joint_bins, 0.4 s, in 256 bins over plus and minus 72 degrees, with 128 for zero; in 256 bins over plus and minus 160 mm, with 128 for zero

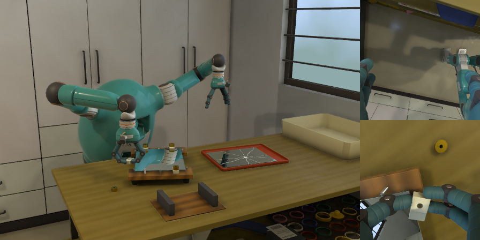R joints 138 76 -103 90 -69 84 -9, 565 -281 86, 0 -1 -100, -67 -74 0, 14, tips 0 -17 129, 12 12 129, -12 16 131. L joints 127 137 -70 127 -61 109 -67, 270 450 171, -1 0 -100, 0 -100 0, 126, tips 0 75 145, 12 -74 147, -12 -74 147. Torso joints 341. Base. Camera 1829 -1001 640, -77 59 -26, 61 79 0

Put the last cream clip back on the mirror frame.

128 118 129 123 129 127 104 0 128 128 128 128 127 128 128 128 128 128 128 128 128 128 128 128 255 128 128 128 128 128 128 128 128 128 128 128 128 128
